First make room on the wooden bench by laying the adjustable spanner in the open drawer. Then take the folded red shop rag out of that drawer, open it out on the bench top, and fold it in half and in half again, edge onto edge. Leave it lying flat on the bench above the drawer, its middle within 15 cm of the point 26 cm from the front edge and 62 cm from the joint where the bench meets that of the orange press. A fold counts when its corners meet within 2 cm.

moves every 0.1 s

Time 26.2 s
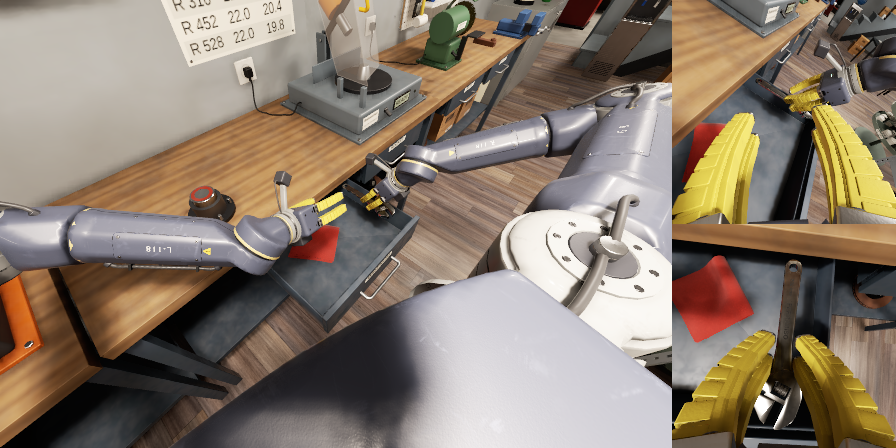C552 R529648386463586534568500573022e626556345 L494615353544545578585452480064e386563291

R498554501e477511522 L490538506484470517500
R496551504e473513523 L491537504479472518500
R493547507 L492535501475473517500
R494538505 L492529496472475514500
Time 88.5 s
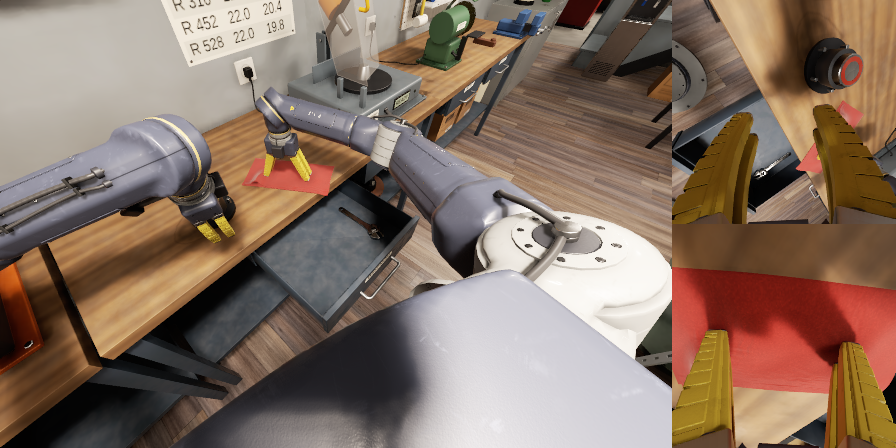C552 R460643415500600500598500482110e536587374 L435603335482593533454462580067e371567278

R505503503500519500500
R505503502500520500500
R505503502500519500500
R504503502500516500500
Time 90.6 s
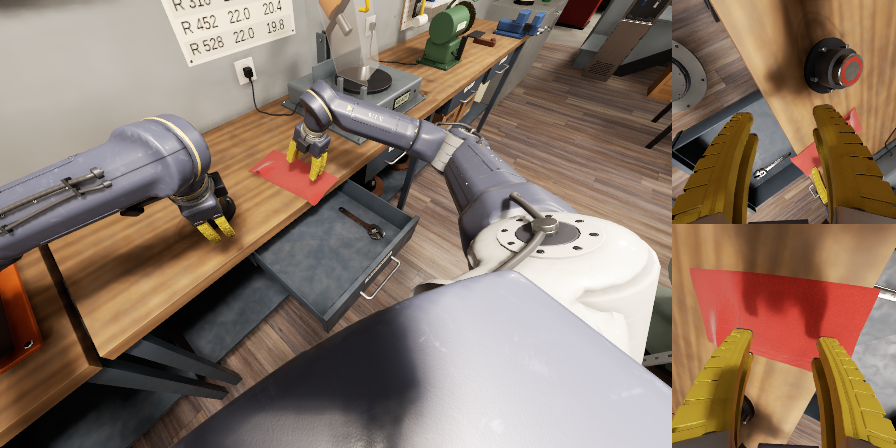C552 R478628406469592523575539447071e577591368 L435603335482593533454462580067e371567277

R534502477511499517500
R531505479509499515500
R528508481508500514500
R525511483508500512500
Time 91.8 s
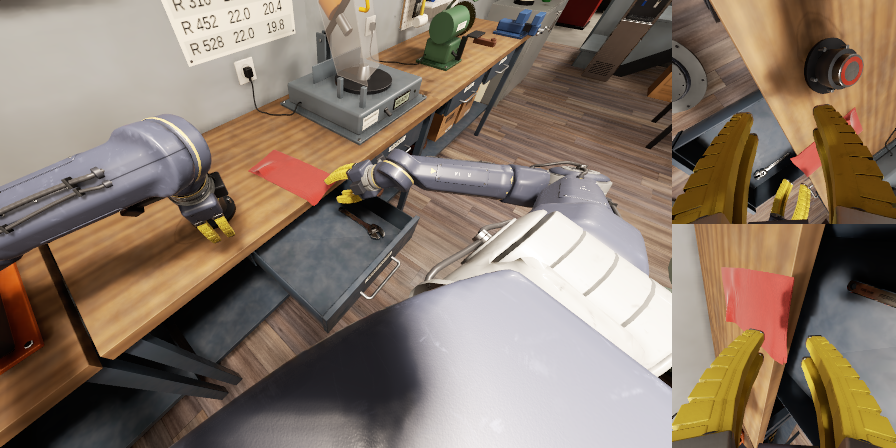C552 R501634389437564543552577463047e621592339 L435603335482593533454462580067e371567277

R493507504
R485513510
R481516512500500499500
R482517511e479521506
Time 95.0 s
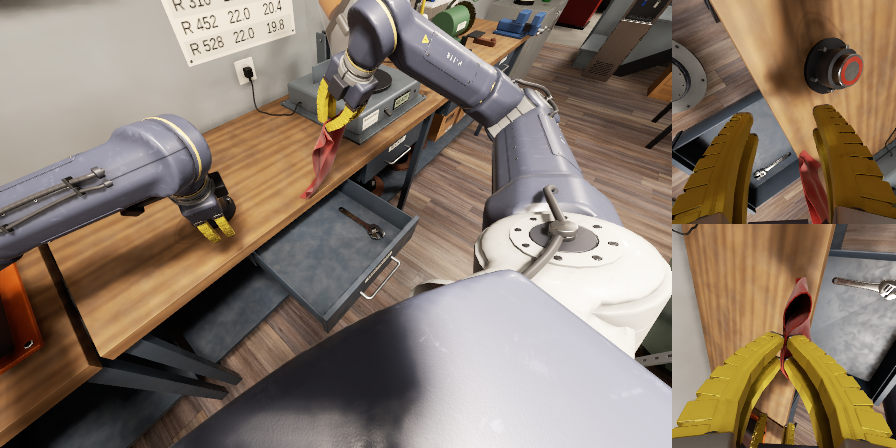C552 R498578390466589531566547441001e595568367 L435603335482593533454462580067e371567278

R506466495496502495500
R504481497498501497500
R501493499
hold
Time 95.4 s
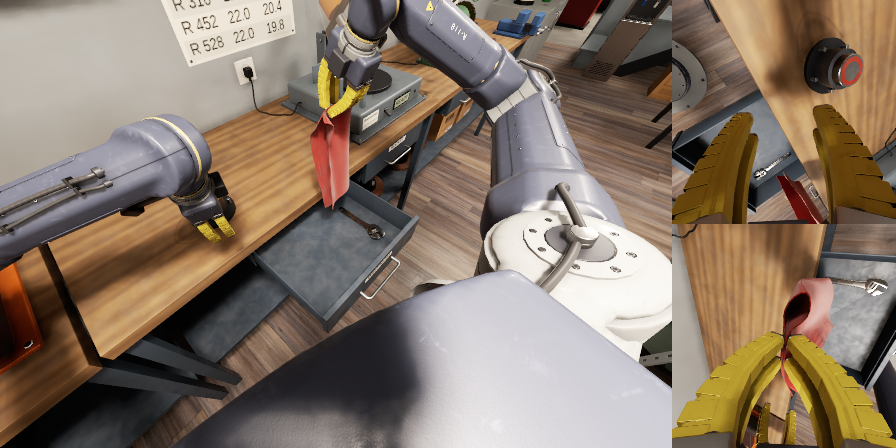C552 R499571389469591529567542439001e592561369 L435603335482593533454462580067e371567277

hold
hold
hold
hold
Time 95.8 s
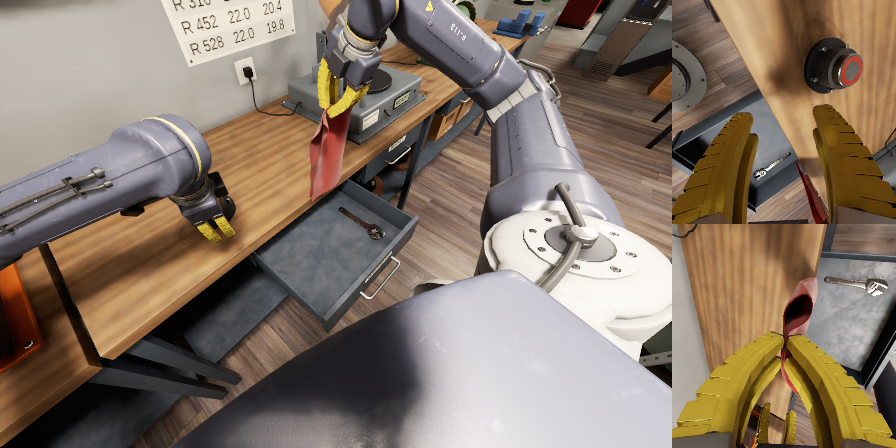C552 R499571389469591529567543439001e592561369 L435603335482593533454462580067e371567277

hold
hold
hold
hold
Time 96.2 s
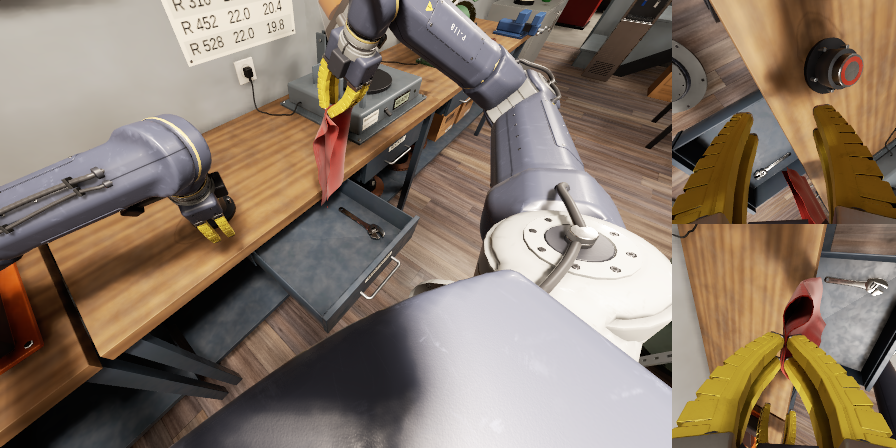C552 R499571389469590529567543439001e592561369 L435603335482593533454462580067e371567277

hold
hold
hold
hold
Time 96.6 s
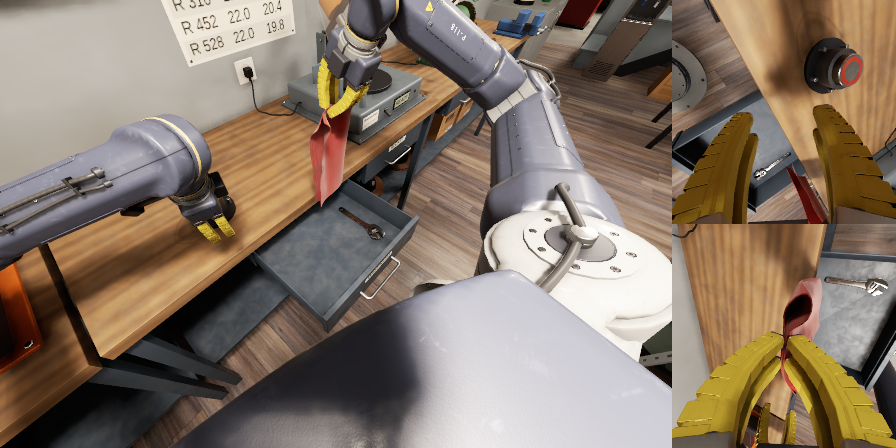C552 R499571389469590529567543439001e592561369 L435603335482593533454462580067e371567277

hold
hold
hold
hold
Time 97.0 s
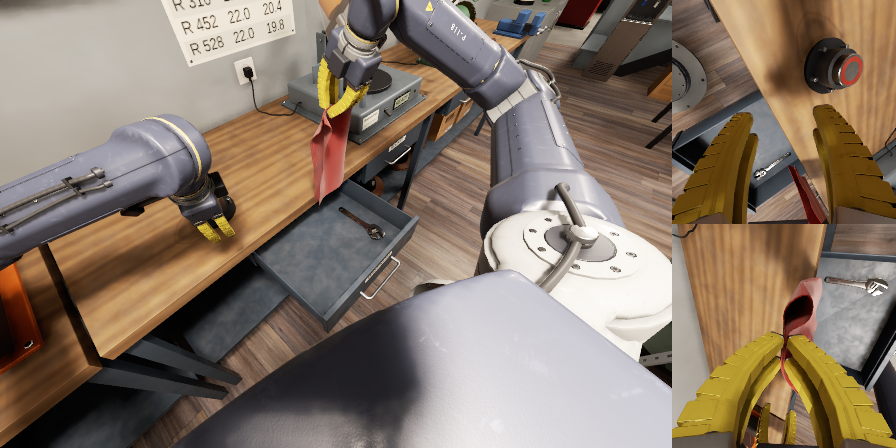C552 R499571389469590529567543439001e592561369 L435603335482593533454462580067e371567277

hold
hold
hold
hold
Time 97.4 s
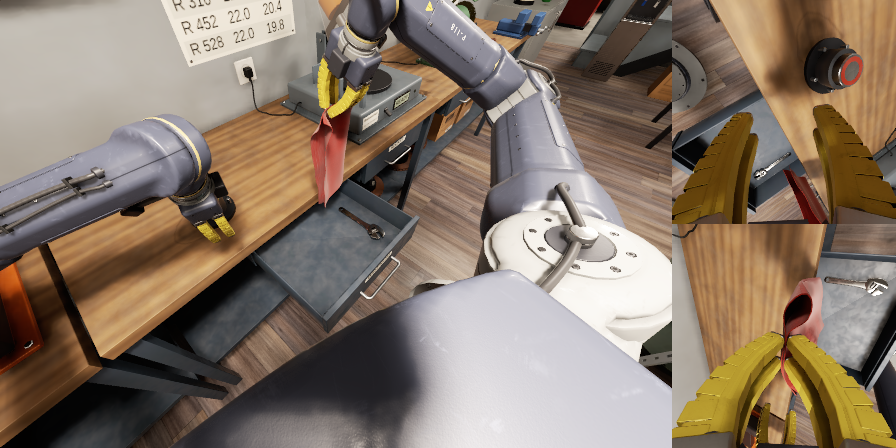C552 R499571389469590529567543439001e592561369 L435603335482593533454462580067e371567277

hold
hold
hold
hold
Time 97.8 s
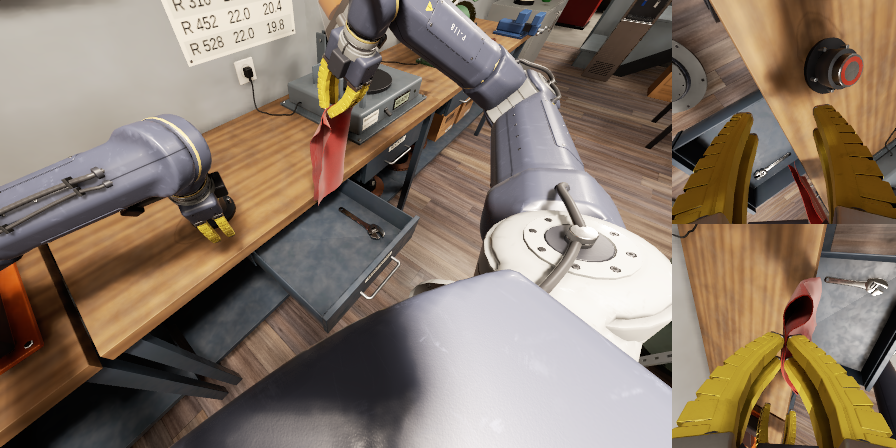C552 R499571389469590529567543439001e592561369 L435603335482593533454462580067e371567277

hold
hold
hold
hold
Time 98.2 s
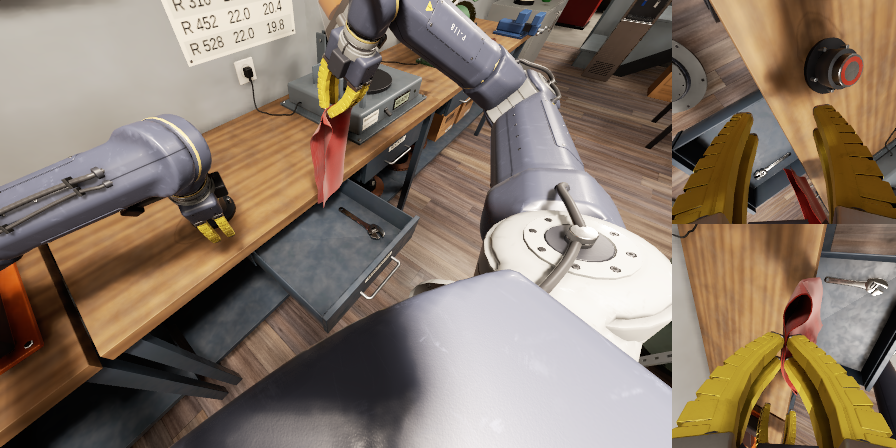C552 R499571389469590529567543439001e592561369 L435603335482593533454462580067e371567277

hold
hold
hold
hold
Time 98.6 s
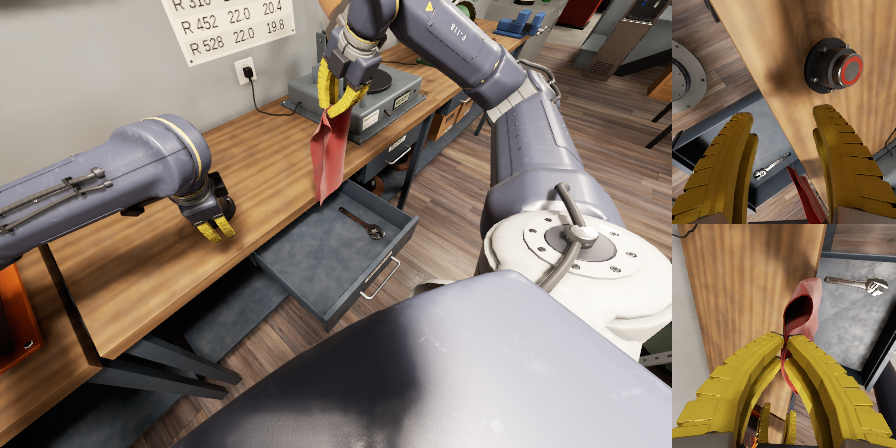C552 R499571389469590529567543439001e592561369 L435603335482593533454462580067e371567277

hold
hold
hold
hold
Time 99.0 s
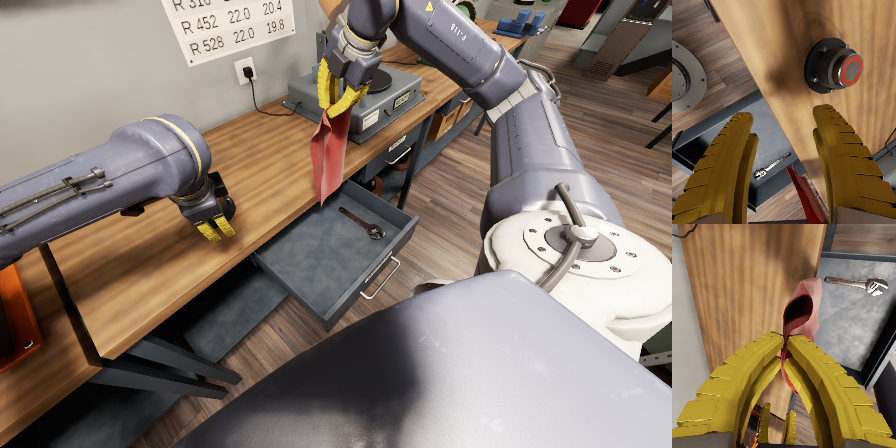C552 R499571389469590529567543439001e592561369 L435603335482593533454462580067e371567277

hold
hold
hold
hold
R497513502
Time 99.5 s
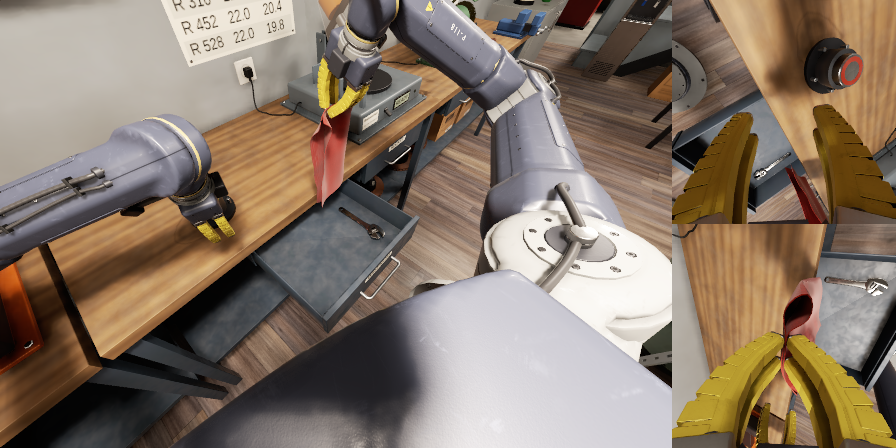C552 R499571389469590529567543439001e592561369 L435603335482593533454462580067e371567277

R494528505
R491538509
R488539511
R483535515499500500500
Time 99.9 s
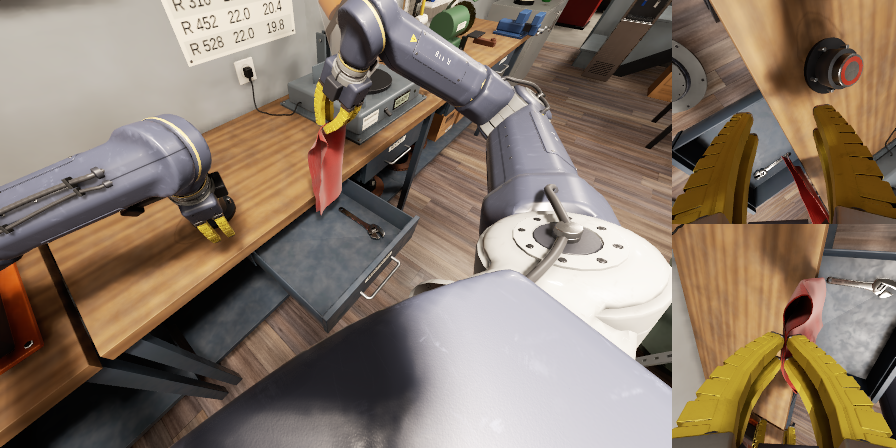C552 R495585392469591529567542439001e591569369 L435603335482593533454462580067e371567277

R479530519
R476526521
R475523522
R474522523
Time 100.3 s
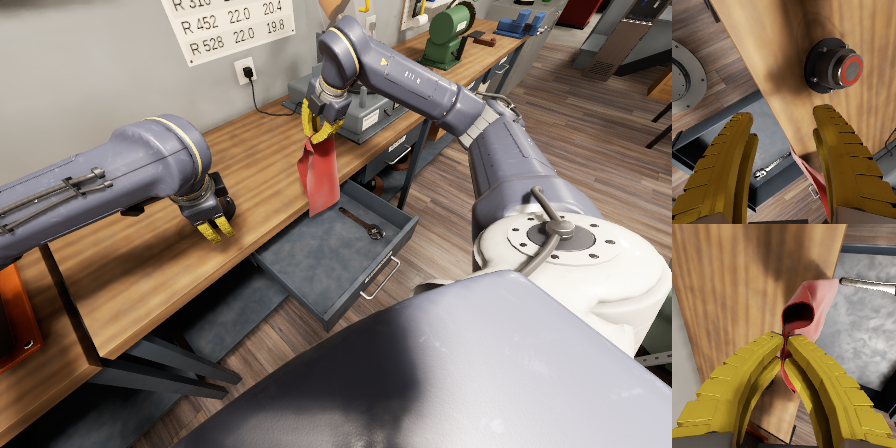C552 R486597401469591528567541438001e583575371 L435603335482593533454462580067e371567277

R474520524
R472516525
R471512526e470502507
R470508527e470494508
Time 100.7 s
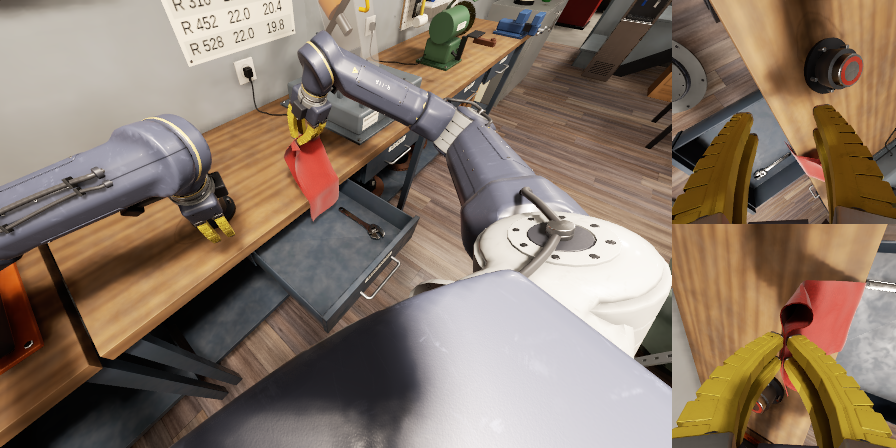C552 R474604411469591527567541438001e571579373 L435603335482593533454462580067e371567277

R470505528
R469504528
R469505527500501500500e464494506
R469504527e465489506
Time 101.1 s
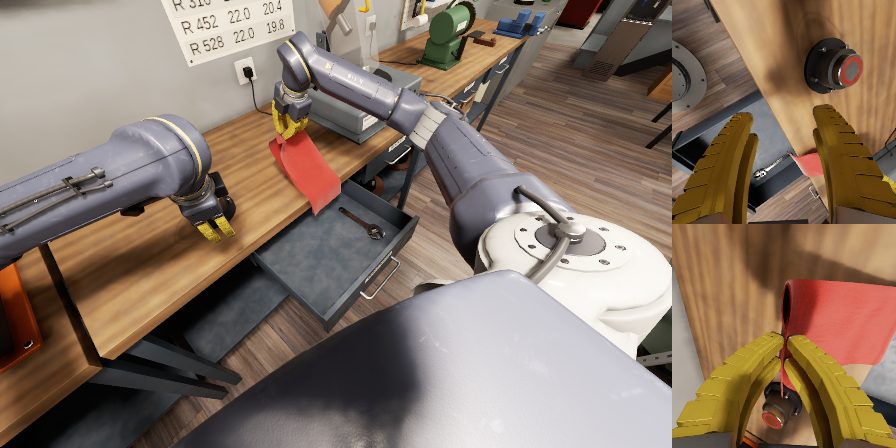C552 R462607423470591527567541438001e557577376 L435603335482593533454462580067e371567277

R469503528
R469504528
R469504528
R469504528501500500500
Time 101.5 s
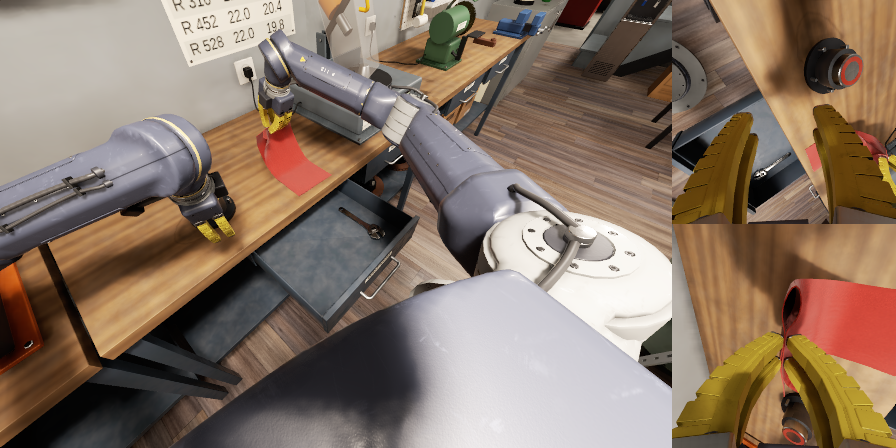C552 R449609435470591527567540438001e540574378 L435603335482593533454462580067e371567277

R469504528e457485498
R469504528
R470502528
R473503524
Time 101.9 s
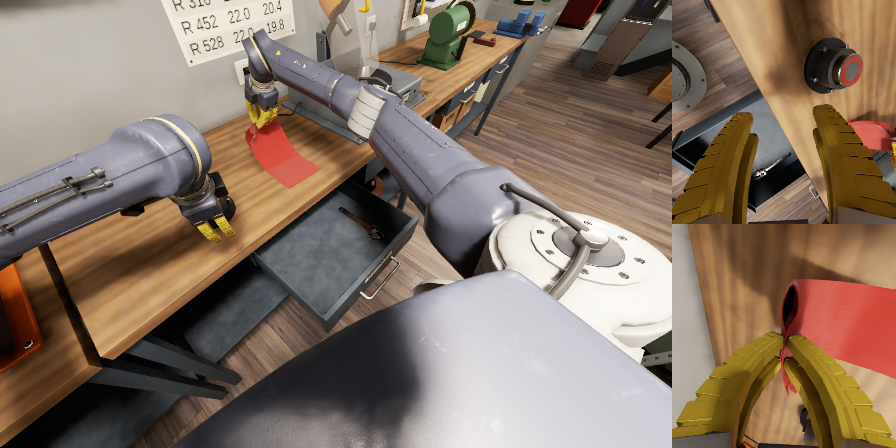C552 R437611447470592527567540438001e520568376 L435603335482593533454462580067e371567277

R479502519
R488500511
hold
hold
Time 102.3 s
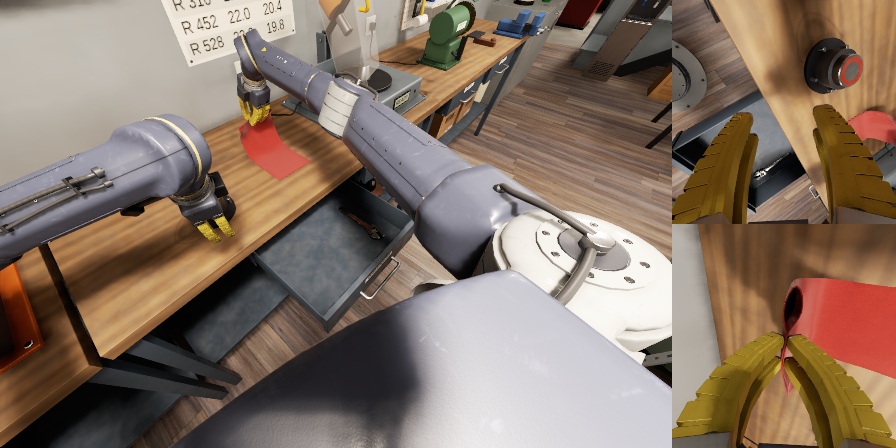C552 R431613452470592527567540438001e507565373 L435603335482593533454462580067e371567278

hold
hold
hold
hold
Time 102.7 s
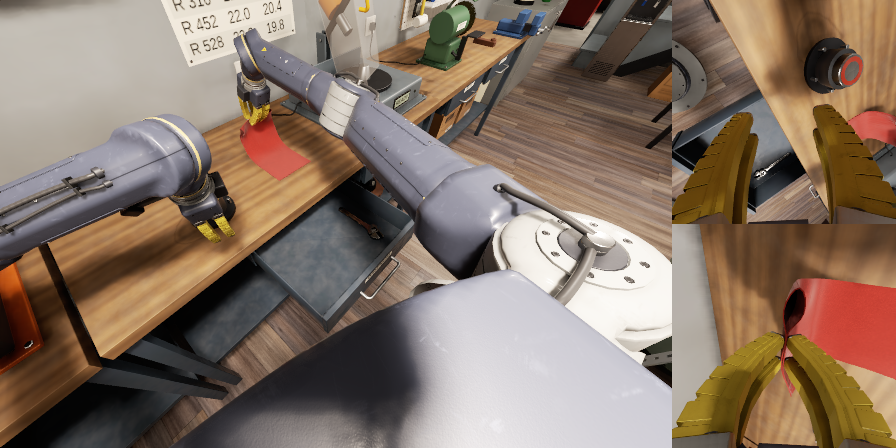C552 R431612452470591528567541438001e508565373 L435603335482593533454462580067e371567277

hold
R501500499
R508502494501500501500
R515504487502501503500
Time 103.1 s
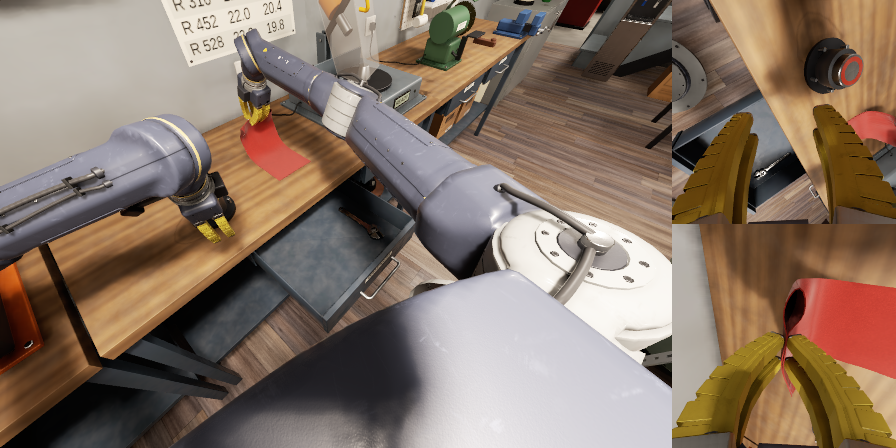C552 R431612451470591528567541438001e511566374 L435603335482593533454462580067e371567277

R522506482503501504500
R523507479504501505500
R523510480505500506500
R522513481506500507500
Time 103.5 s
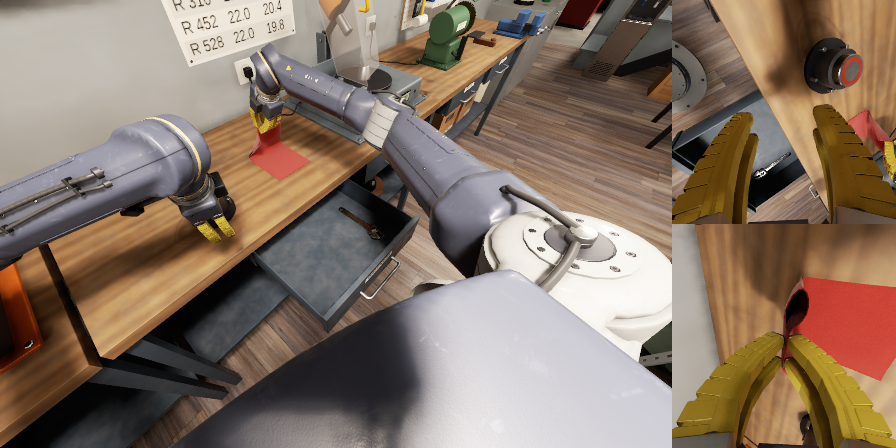C552 R441615443464587535563550440001e534577377 L435603335482593533454462580067e371567277

R520518483508500509500
R518521484509500510500
R517523485509500511500
R516522485509500511500
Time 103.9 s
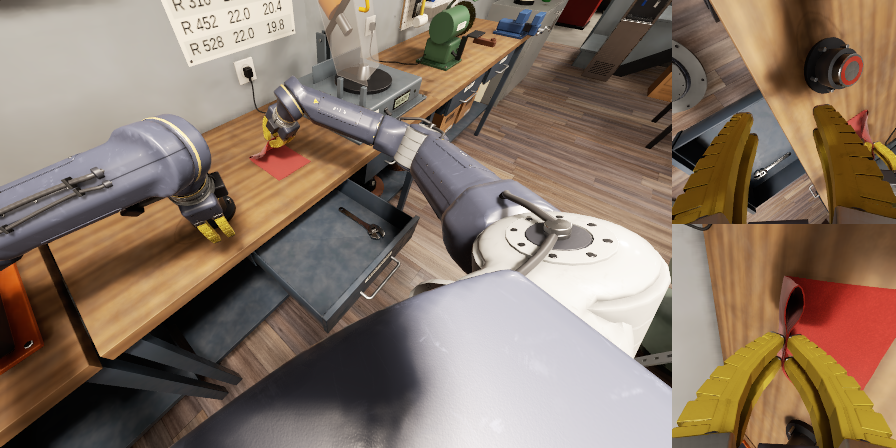C552 R448622437455578544556563446001e553591372 L435603335482593533454462580067e371567277

R517521484508500509500
R518520483506500507500
R519520483505500506500
R519520483504499505500
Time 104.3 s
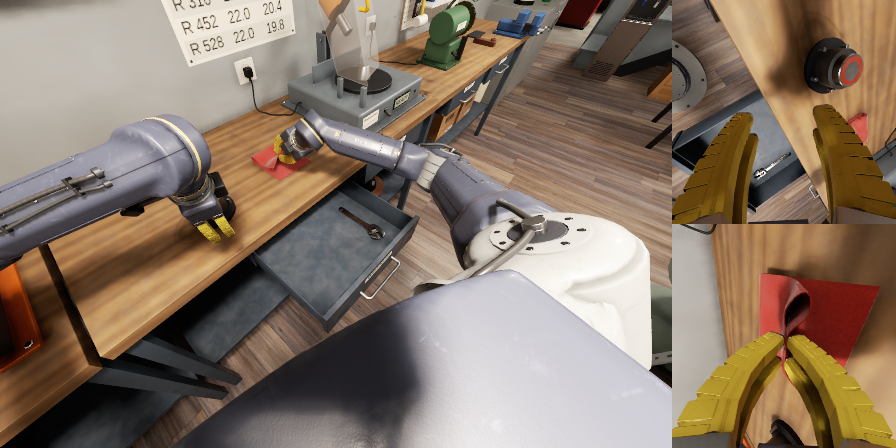C552 R456632429446566552547575454001e568602365 L435603335482593533454462580067e371567277

R518518485503499503500
R516514487501500501500
R509508491
hold
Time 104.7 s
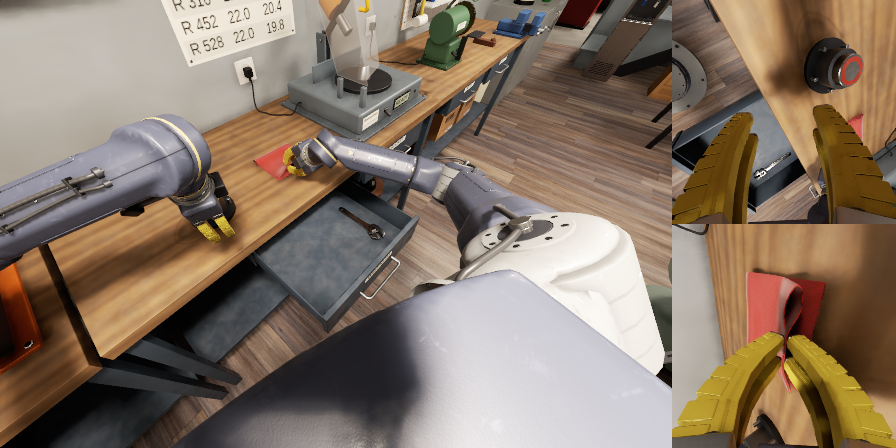C552 R462638423444563554545578457001e576606360 L435603335482593533454462580067e371567277

hold
hold
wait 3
R501499500500500500520
R502498499
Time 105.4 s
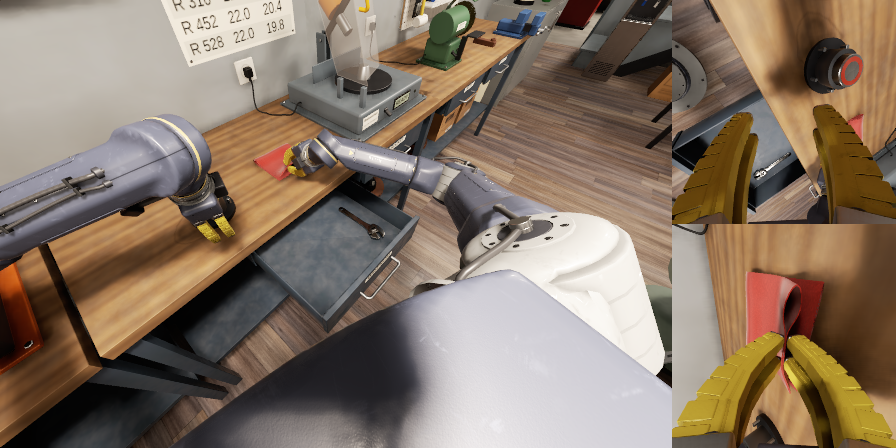C552 R463637423444563554546578457001e576606360 L435603335482593533454462580067e371567277

R502496499
R501496499
R500496499
R501497498
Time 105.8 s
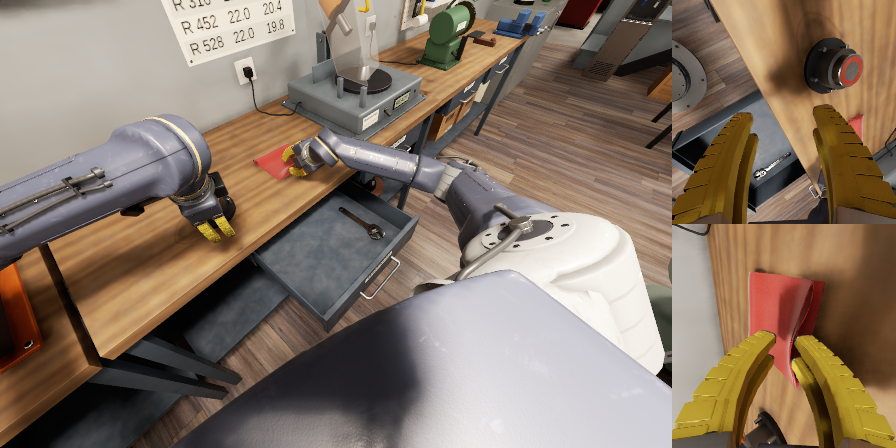C552 R463636422444563554546578456021e577605361 L435603335482593533454462580067e371567277

R505497496
R509497492
R515493487
R519488484500500500540e523488498
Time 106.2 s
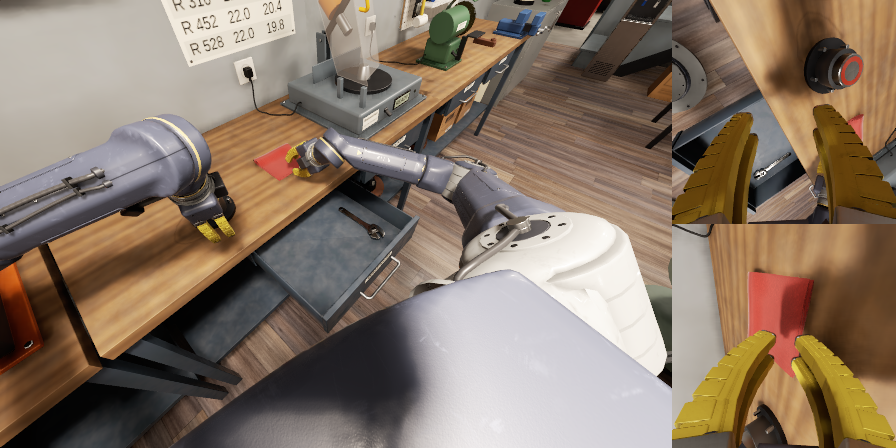C552 R468633418444563554545578457021e581604360 L435603335482593533454462580067e371567277

R518481484498499498540
R515475486496498496540
R518466484494498494540
R525462481493498493540
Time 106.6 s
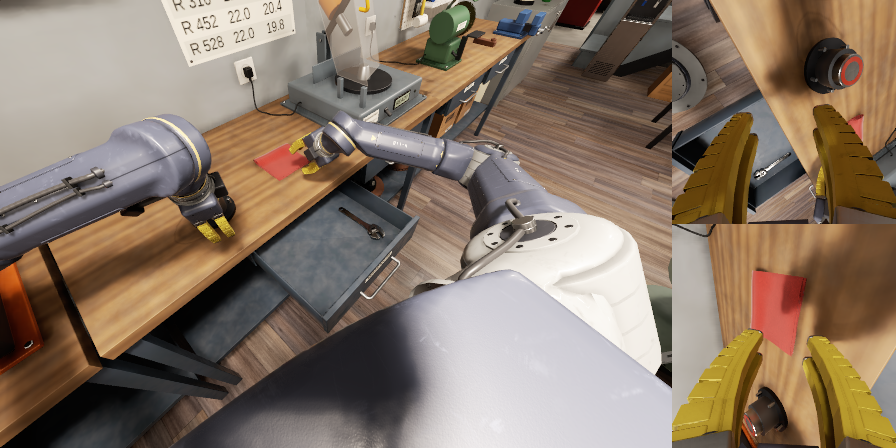C552 R474624412446568550550573454050e589595361 L435603335482593533454462580067e371567277

R531462478493497492540
R533468478493497492540
R528475482494498494533
R520482487496498496500
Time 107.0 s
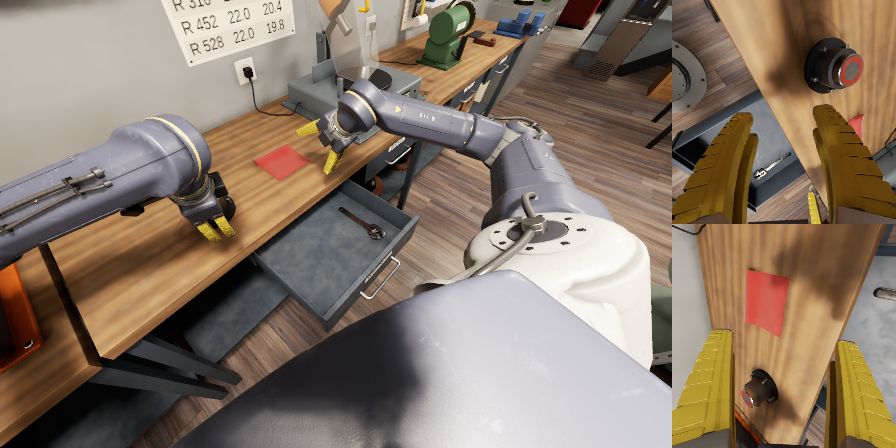C552 R488610403452577542558563449110e598581362 L435603335482593533454462580067e371567277

R511491493497499497500
hold
hold
hold
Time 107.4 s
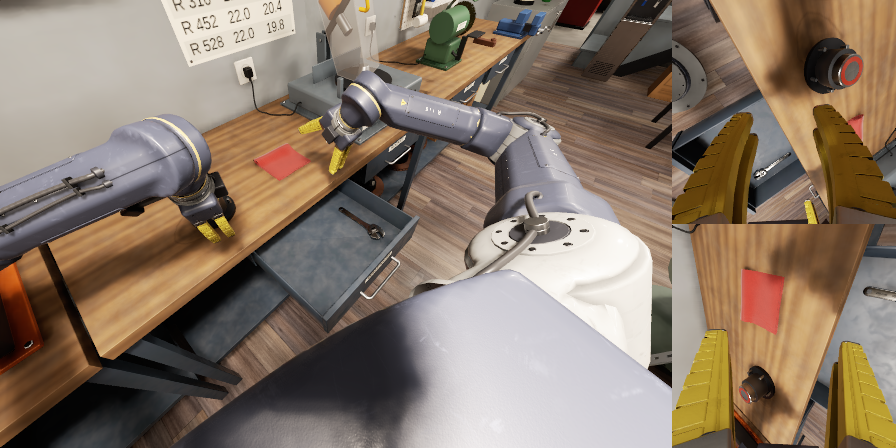C552 R490608402454579540560561448110e600579362 L435603335482593533454462580067e371567277

hold
hold
hold
hold
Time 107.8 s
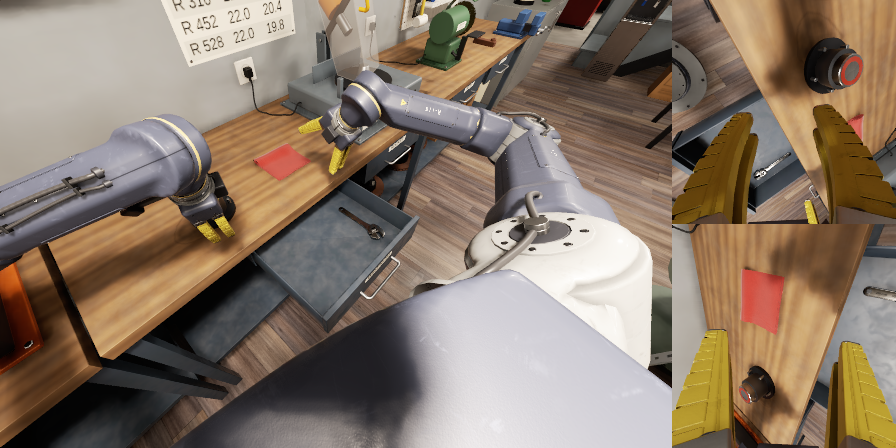C552 R490608402454579540560561448110e600579362 L435603335482593533454462580067e371567277

hold
hold
hold
hold
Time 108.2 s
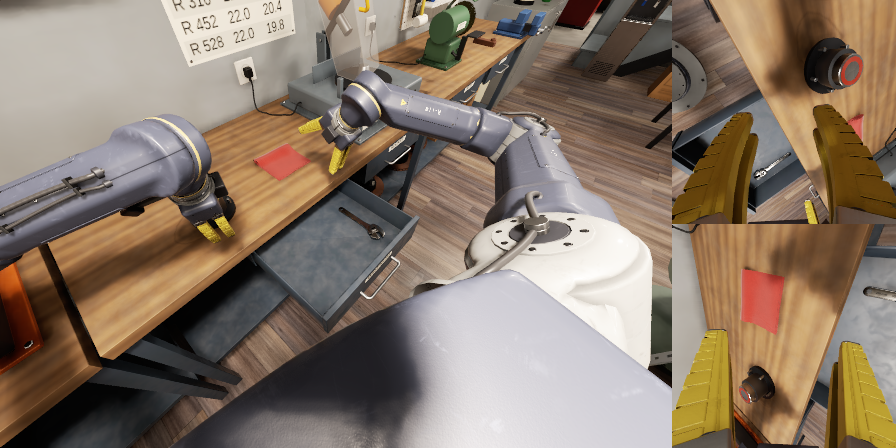C552 R490608402454579540560561448110e600579362 L435603335482593533454462580067e371567277

done
